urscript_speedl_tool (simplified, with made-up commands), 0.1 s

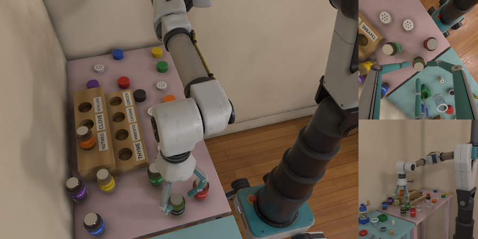R -9 683 300, 0 100 0, 57 0 -82, 56, tips 0 -34 199, 30 17 199, -30 17 199. Base. Camera 796, 0 79 62, 100 0 0

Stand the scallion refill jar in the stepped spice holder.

speedl(in_tool([-0.002, 0.000, 0.009, 0.00, 0.00, 0.00]), a=5)
rq_move(172)
set_thumb([0.000, 0.000, 0.000])
set_index([0.000, 0.000, 0.000])
set_middle([0.000, 0.000, 0.000])
set_base([0.000, 0.000, 0.00])
